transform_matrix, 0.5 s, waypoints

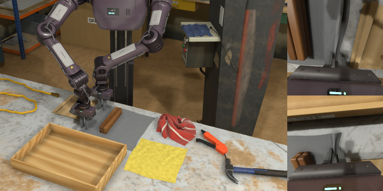R 477 -167 14, 0 0 -100, -38 -92 0, 17. L 302 -91 13, -1 0 -100, -39 -92 0, 17. Base. Camera 1946 68 1114, -85 3 -53, 2 100 3
right matrix: 0.925 -0.380 -0.002 0.477 -0.380 -0.925 -0.003 -0.167 -0.001 0.003 -1.000 0.014; gripper: 0.017
left matrix: 0.920 -0.392 -0.005 0.302 -0.392 -0.920 -0.003 -0.091 -0.004 0.005 -1.000 0.013; gripper: 0.017
base: 0.000 0.000 0.000

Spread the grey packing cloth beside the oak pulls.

right matrix: 0.925 -0.380 -0.004 0.478 -0.380 -0.925 -0.001 -0.163 -0.003 0.003 -1.000 0.013; gripper: 0.009
left matrix: 0.920 -0.392 -0.006 0.303 -0.392 -0.920 -0.001 -0.087 -0.005 0.004 -1.000 0.012; gripper: 0.008
